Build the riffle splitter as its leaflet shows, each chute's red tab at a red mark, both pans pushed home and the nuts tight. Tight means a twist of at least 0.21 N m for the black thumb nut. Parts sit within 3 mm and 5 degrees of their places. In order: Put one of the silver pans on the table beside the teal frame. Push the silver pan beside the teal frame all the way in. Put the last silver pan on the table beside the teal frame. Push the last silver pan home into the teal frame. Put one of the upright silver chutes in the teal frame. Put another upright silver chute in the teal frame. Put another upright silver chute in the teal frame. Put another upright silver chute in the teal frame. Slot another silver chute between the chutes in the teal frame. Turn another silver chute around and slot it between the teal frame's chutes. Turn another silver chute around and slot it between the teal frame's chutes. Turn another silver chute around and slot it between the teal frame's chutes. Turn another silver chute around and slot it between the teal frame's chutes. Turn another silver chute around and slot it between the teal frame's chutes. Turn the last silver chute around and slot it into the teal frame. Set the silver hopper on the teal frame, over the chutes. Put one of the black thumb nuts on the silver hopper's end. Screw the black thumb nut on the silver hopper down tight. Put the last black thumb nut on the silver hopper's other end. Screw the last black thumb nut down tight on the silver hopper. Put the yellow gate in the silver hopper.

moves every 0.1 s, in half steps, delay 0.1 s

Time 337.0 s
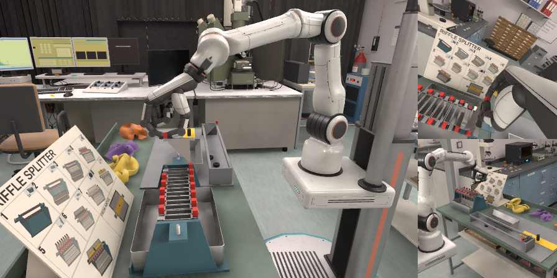C520 R473569432500598483400500500000t524550654i526578657m509564589r486561580l469560572e600491489

R495524492
R500516500
hold
hold
hold
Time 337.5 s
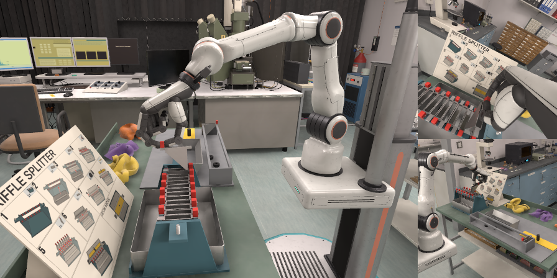C520 R471574428501598480400499492000t524550654i526578657m509564589r486561580l469560572e597492488

hold
hold
R502498503
R502498506
hold
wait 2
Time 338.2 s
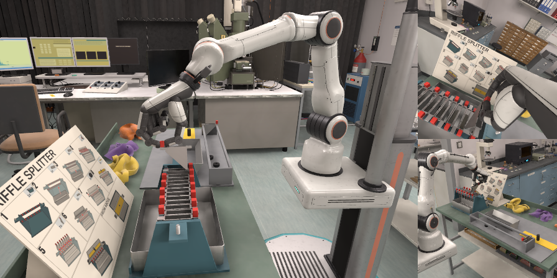C520 R471574429500598480400499492000t524550654i526578657m509564589r486561580l469560572e598492488

R500500504501502502500
R499502506501504502500
R500504504
R502504503
R502506506
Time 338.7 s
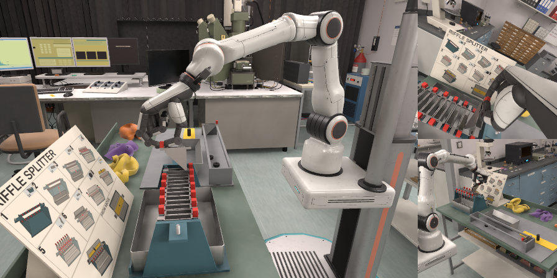C520 R471575429499598481400498494000t524550654i526578657m509564589r486561580l469560572e598492488

R502506506
R502506506
R502506506
R501506509
R501504509
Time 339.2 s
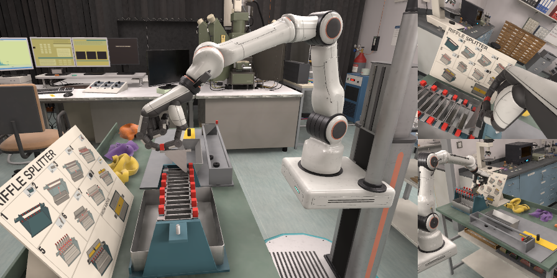C520 R471577430499598480400498494000t524550654i526578657m509564589r486561580l469560572e597492488

R502502503503500501500
R502502499506500501500
R503504493510500501500
R504504488513500501500
R504504488513500501500
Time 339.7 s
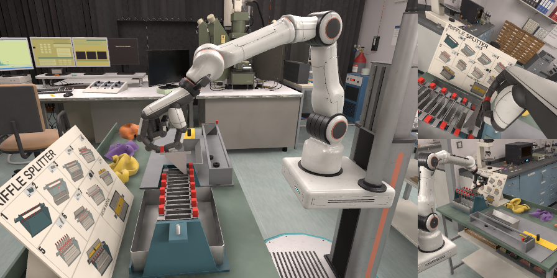C520 R471579430499599484400498494000t524550654i526578657m509564589r486561580l469560572e597492488

R503504491511500502500
hold
R503498501503500501500
hold
hold
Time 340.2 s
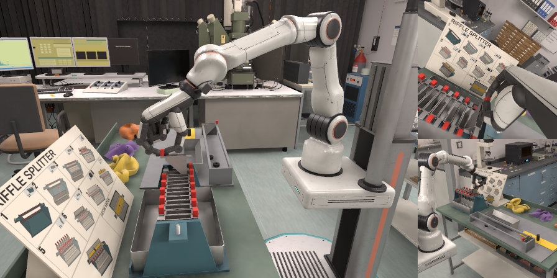C520 R471580428498600492400498494000t524550654i526578657m509564589r486561580l469560572e595493486

R502504496504500500500
R503512491510500501500
R505526490513500501500
R506534494511500502500
R505536497
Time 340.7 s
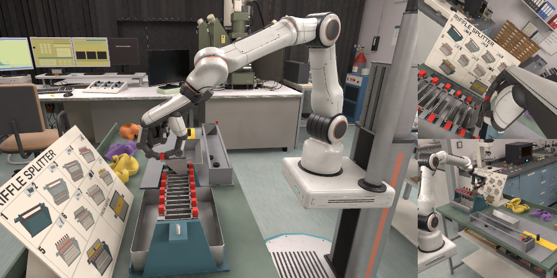C520 R471583427498600499400498494000t524550654i526578657m509564589r486561580l469560572e594494484

R507530500503500501500
R507522503
R507516503
R505514504
R502510503
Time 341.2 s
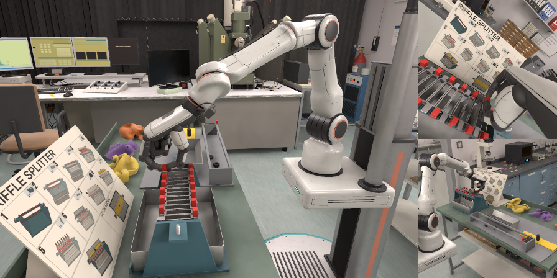C520 R473591427497600502400497494000t524550654i526578657m509564589r486561580l469560572e592494482

R501504502
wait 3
Rt501504498i501496498
Rt500499500i500499500
Ri500501500
Rt500499500i500502500
Rt500498500i500502500
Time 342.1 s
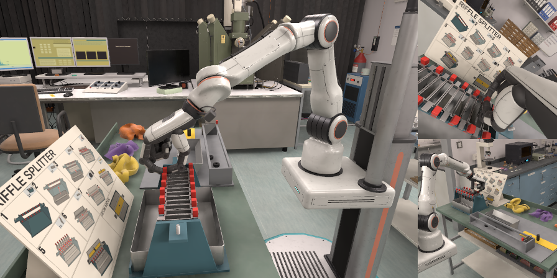C520 R473593427497600502400497494002t524549654i526579657m509564589r486561580l469560572e592495482

Rt500497500i499503500
Rt500491500i498510499m500498506r500497504l501497503
Rt500491501i499509500m500499508r500498504l500498504
Rt500492502m500500508r500497509l501498508
Rt500495501i500501500m500500509r500499506l501499506
R502492503m500499507l500500502
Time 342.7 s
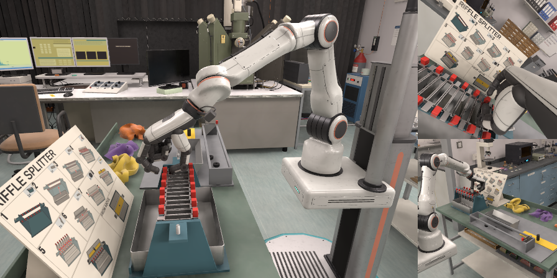C520 R473593427497600502400497494015t524540654i525590657m509563597r486558585l469557578e592495482

R503476505t500498501m500499505r500500503l500500502
R505466511500504500500i500501500l501499504
R509468525500514500500t500504500m500500502r500500503
R514476543500524500500t500505499r500500503
R516478561500530500500
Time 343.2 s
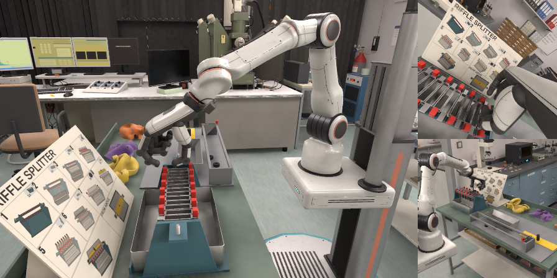C520 R474588429497600502400498499017t524538655i525591657m509561605r486558592l470555584e594494483

R520480578500534500500
R523484587502536499500
R524486589502536499500
R521492580502536499500
R518494572502536499500
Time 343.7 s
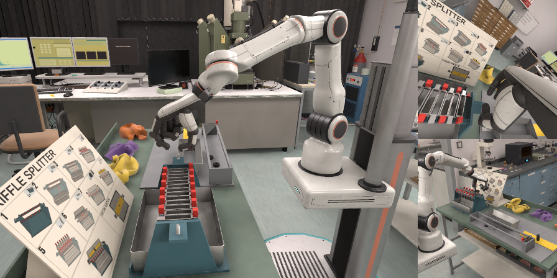C520 R479583449498600502405497530014t524542654i525591657m509562605r486558594l470555585e602491489

R517496563503536498500
R516498561503538498500
R516498566502538499500
R517498567502536499500
R519498569502538499500
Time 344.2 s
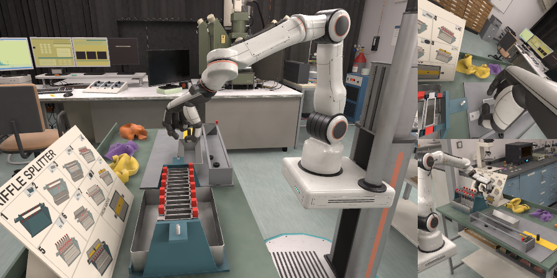C520 R483582467499600502421498561013t524542654i525591657m509562605r486558594l470555585e605490491

R519500573503538498500
R520500575503538498500
R519500573502536499500
R518498576502538499500
R518498576501538497500
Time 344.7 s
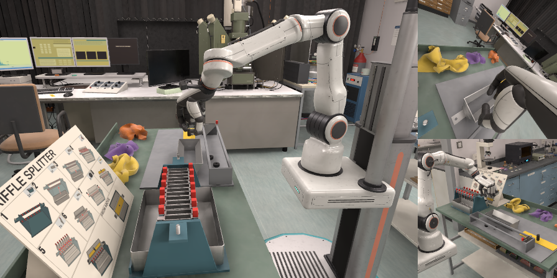C520 R488582486500600502446498584013t524542654i525591657m509562605r486558594l470555585e605490493

R520500575501538497500
R519500573502538499500
R519500573502536499500
R519500573502536499500
R518500576502538499500
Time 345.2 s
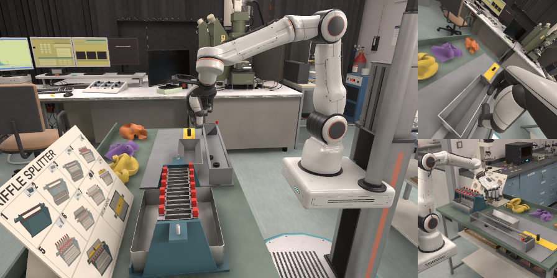C520 R494582505501600501478499598013t524542654i525591657m509562606r486558594l470555585e603490494

R519500573503538498500
R518500576503538498500
R520500575502538499500
R520500575502538499500
R520498575502538499500
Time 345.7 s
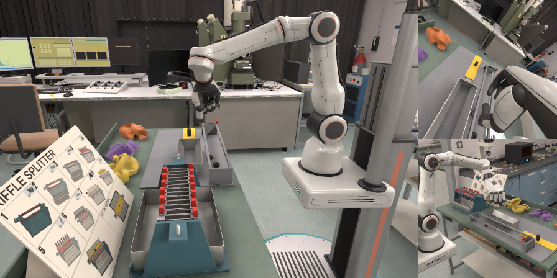C520 R499582525502600501513499599013t524542654i525591657m509562606r486558594l470555585e598491496

R519498573502536499500
R519500573502536499500
R519500573502536499500
R521500572502536499500
R520500571502538499500
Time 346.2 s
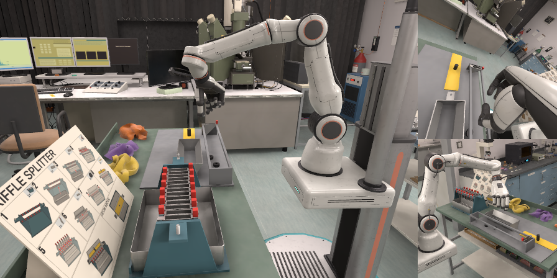C520 R504582545502600500547499588013t524542654i525591657m509562606r486558594l470555585e591493501

R519500569500538500500
R519502569500536500500
R519504566502536499500
R518506560502536499500
R518508560502536499500
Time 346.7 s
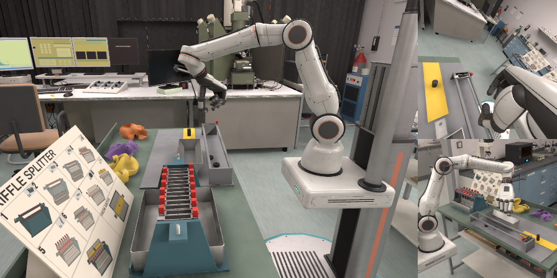C520 R509582564502600499575499567013t524542654i525591657m509562606r486558594l470555585e583497508

R516510561500536500500
R519518569500536500500
R522528579500534500500
R524540582500536500500
R522546574502536499500
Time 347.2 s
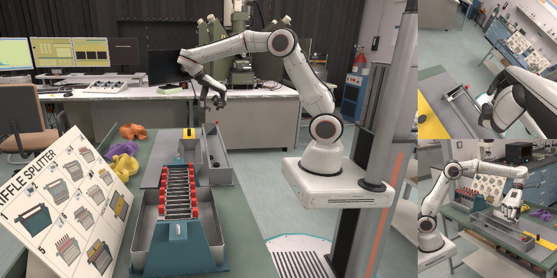C520 R514587583502600498593499537013t524542654i525591657m509562606r486558594l470555585e574504520

R517548563503532501500
R516544554501530502500
R513538539501522502500
R509532521501512502500
R503520505
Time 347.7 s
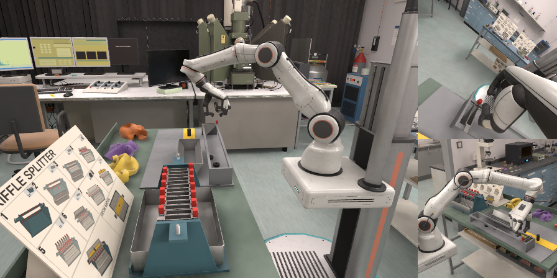C520 R518600599501600498600499508013t524542654i525591657m509562606r486558594l470555585e567515534

R503506501
hold
hold
hold
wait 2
R501498494
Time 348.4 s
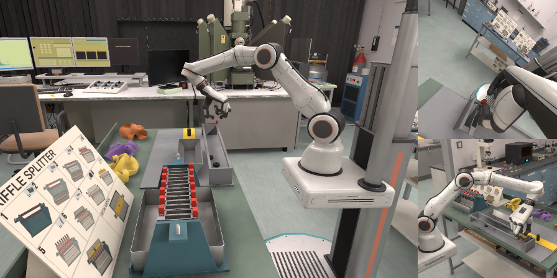C520 R518603600501600498600499506013t524542654i525591657m509562606r486558594l470555585e567516535

hold
hold
hold
R503510498502500499500
R504524495
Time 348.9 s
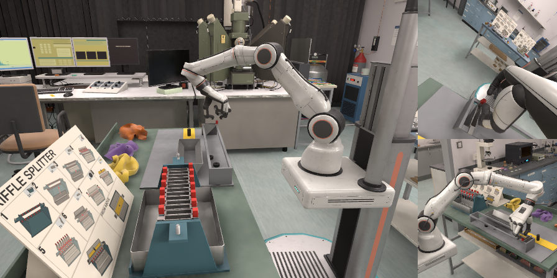C520 R518603600501600498600499506013t524542654i525591657m509562606r486558594l470555585e567516535

R504530495
R502526496
R501516497
hold
hold
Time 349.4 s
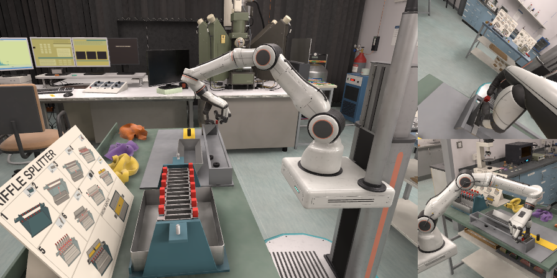C520 R518609599502600499600499506013t524542654i525591657m509562606r486558594l470555585e566517535

Rt500501501i500497500
Rt500503501i500495500
Ri500495500
Rt501503500i501495500
R504500500501500497500t501503500i501495500
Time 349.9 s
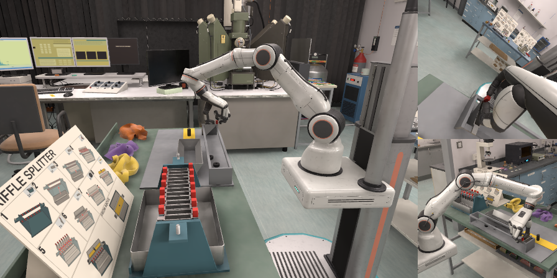C520 R518609599501600499600499506009t524544655i525587657m509562606r486558594l470555585e566517535

Rt500503500i500495500
R502500499500500500500t500503500i500495500
Rt500503501i501495500
Rt500499500i500499499
Rt501502499i501496497m499500498r500500498l500500499
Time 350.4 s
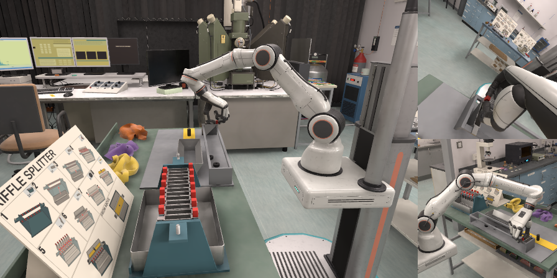C520 R518609599502600499600498507002t524548654i526581658m509562606r486558594l470555585e565517535

Rt501506497i501493495m500499495r500500496l500500496
R502498499t501508497i502492496r500500496l501500496
Rm500500495r500500496l501501496
Rt500507498i501492497m500500495r499500496l501501496
Rm500500496r499500496
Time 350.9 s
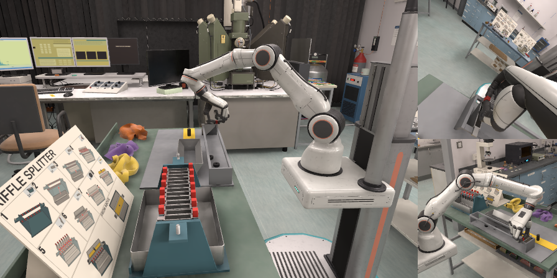C520 R519610599502600499600498506000t525550653i527578656m509561600r486557589l470556580e565517535

Rt501508497m500500496r500501496l500501497
Rm500500496r500501496l500501497
R502496499m500500496r500501496l500501497
R502480499m500501496r500501497l500501497
R502460499
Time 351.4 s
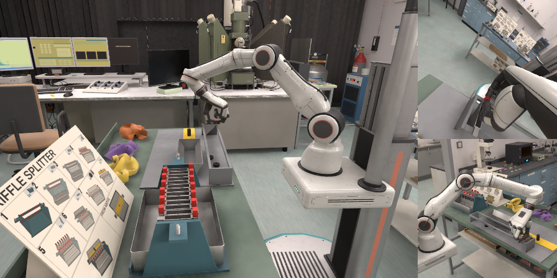C520 R518609599502600499600498506000t524550654i526578656m509561593r486558582l470558575e565517535

R503438498m500502498r499502498l500501498
R502424496500498500500
R498430482500492500500
R492448465502484499500
R487468447502474499500
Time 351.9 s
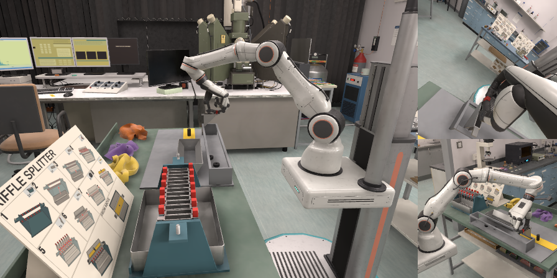C520 R518594598502600499600498509000t524550654i526578656m509563589r485560580l469559572e568513532

R483482437503466501500
R483490433503464501500
R484488432503464501500
R485488433503464501500
R483488433501464502500
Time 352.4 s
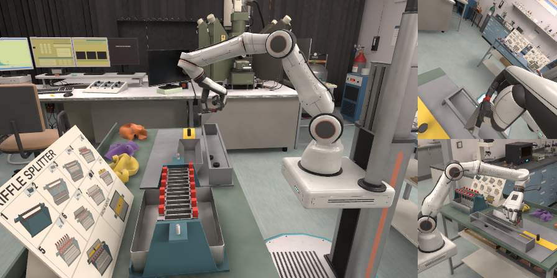C520 R513589582502600502592498539000t524550654i526578656m509563589r485560580l469559572e575503519

R481490431501464502500
R484490434501464502500
R484488434501464502500
R484488434501464502500
R485488433501464502500
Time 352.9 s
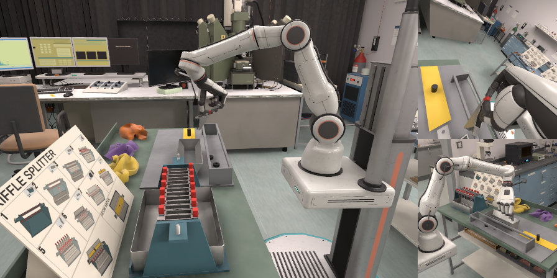C520 R508586564500600504573497568000t524550654i526578656m509563589r485560580l469559572e584497507

R485490433499464503500
R484490434499464503500
R484490434499464503500
R485488436500464504500
R483488437500464504500
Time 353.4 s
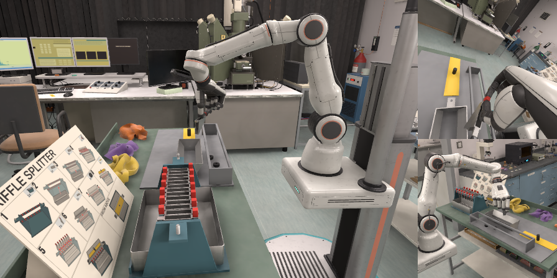C520 R503584545497600505545497589000t524550654i526578656m509563589r485560580l469559572e594493500

R484488434499464503500
R484490434498464504500
R483490437498464504500
R483488437498464504500
R485490436498464504500
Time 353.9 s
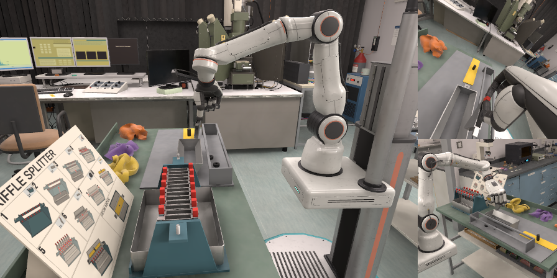C520 R497582528493600504512497599000t524550654i526578656m509563589r485560580l469559572e603490497

R484490434498464504500
R483490437498464504500
R481488438498464504500
R482488435497462502500
R482490435497462502500
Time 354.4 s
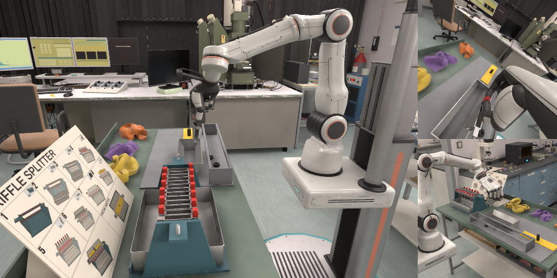C520 R492579510490599500477497597000t524550654i526578656m509563589r485560580l469559572e609489496

R483488437498464504500
R483488437496464505500
R481488438495464503500
R481490438497464502500
R481490438498462504500
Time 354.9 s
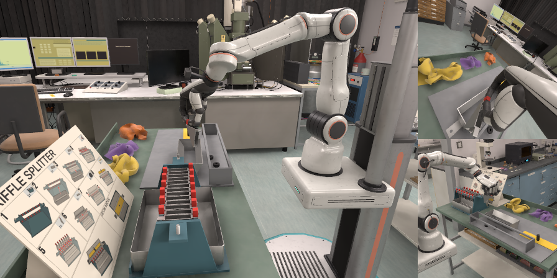C520 R487577491489599495445498584000t524550654i526578656m509563589r485560580l469559572e613489496

R481488438495462503500
R482488440495464503500
R481490438495464503500
R480490437495462503500
R480488439497464502500
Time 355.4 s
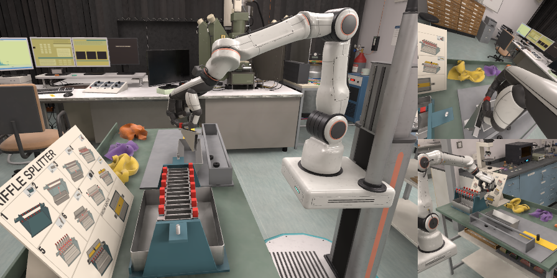C520 R481575473490599490420498559000t524550654i526578656m509563589r485560580l469559572e613489496

R480488439496464500500
R480488437494464502500
R480490439494464502500
R480488439494462502500
R479488438494462502500
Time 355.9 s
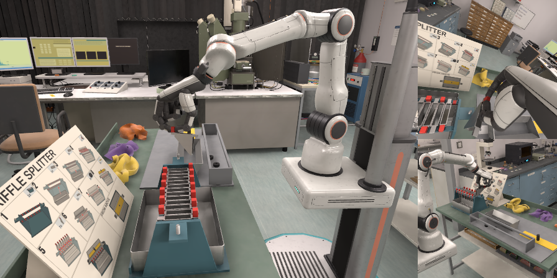C520 R476572455494599485404499529000t524550654i526578656m509563589r485560580l469559572e609490494

R480490439494466502500
R482492447494468502500
R483498456494472502500
R490510473496482500500
R497520488
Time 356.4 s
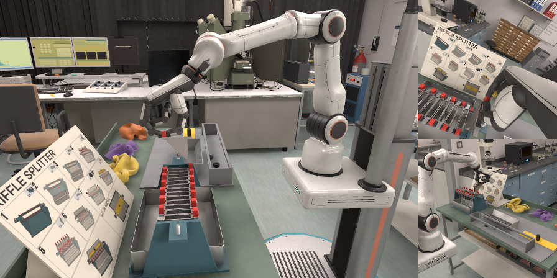C520 R471571439499598482400499497000t524550654i526578656m509563589r485560580l469559572e600491491

hold
R501502502
R500498504498500501500
hold
hold
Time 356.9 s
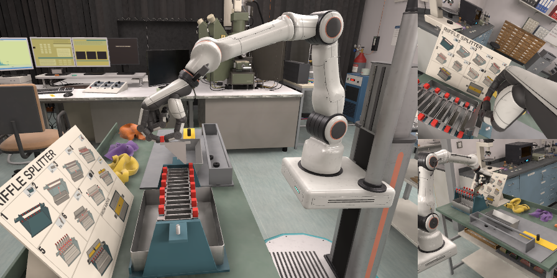C520 R470574437500598481400499494000t524550654i526578656m509563589r485560580l469559572e599491490

hold
hold
R502498503
R503498505
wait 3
R502500506
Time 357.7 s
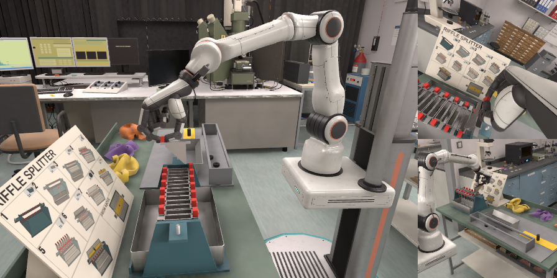C520 R470574438500598481400498494000t524550654i526578656m509563589r485560580l469559572e599491491

R502502511500502500500
R504504509
R503502505500502500500
R502504503
R500506504
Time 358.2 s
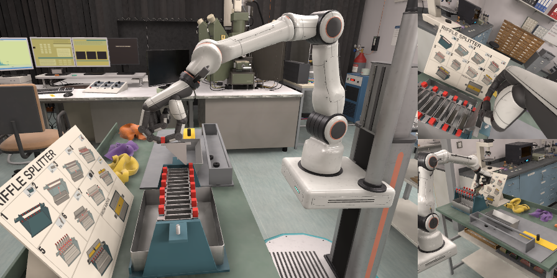C520 R470575439500598481400499495000t524550654i526578656m509563589r485560580l469559572e599491491

R500508507
R501506509
R503506508
R502504506
R502504503503500501500
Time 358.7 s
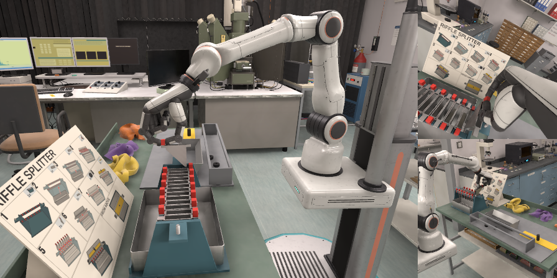C520 R470577440500598481400499495000t524550654i526578656m509563589r485560580l469559572e599491491

R503504501506500501500
R505504492510500501500
R504504488514500500500
R503504486516500502500
R501504490511500502500
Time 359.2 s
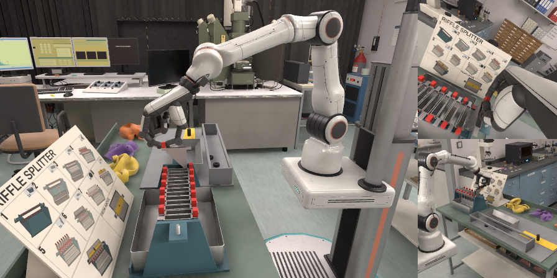C520 R470579439499599489400499495000t524550654i526578656m509563589r485560580l469559572e598492490

R502500496506500501500
hold
hold
R501498502
hold
R502504496506500501500
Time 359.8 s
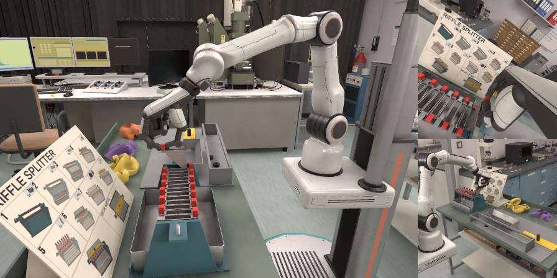C520 R470580438498600493400498495000t524550654i526578656m509563589r485560580l469559572e597492488

R503512491512500500500
R505526490513498501500
R505538492510500501500
R507538496506500501500
R507530500
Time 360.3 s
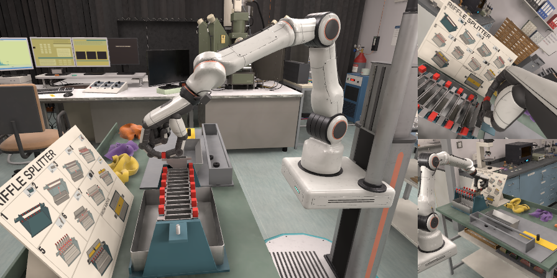C520 R471587436498600502400498495000t524550654i526578656m509563589r485560580l469559572e595493486

R508522505
R507518503
R504512502
R502510503
R501506502
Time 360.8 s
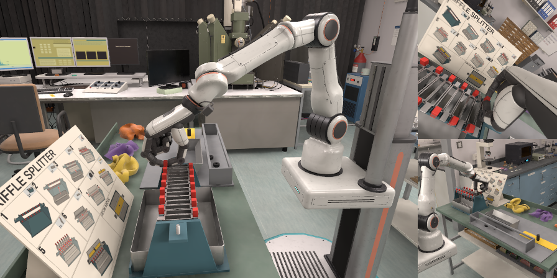C520 R472592436498600502400498494000t524550654i526578656m509563589r485560580l469559572e594493485

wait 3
Rt501504498i501496498
Rt500500501i500499500
Rt500499500i500501500
Rt500498500i500502500
Rt500498499i500502499
Rt500497500i499503500
Rt500492500i499509500m500499506r500500504l501498505
Rt500493501m500498510r500498505l500498504
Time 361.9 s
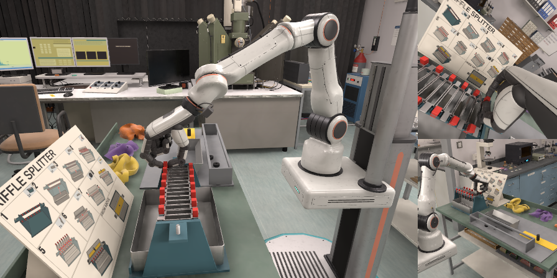C520 R472593436498600502400498494004t524547654i526581656m509563589r485560580l469559572e593494485

Rt500494502i499506500m500498510r501496506l501498508
Rt500497501m499500508r500498507l501499505
R502492503m499501506r500500506l501500503
R502482503t500498501m500500503r500501505l500500502
R501468502t500501501m500500502r500500503l500500502
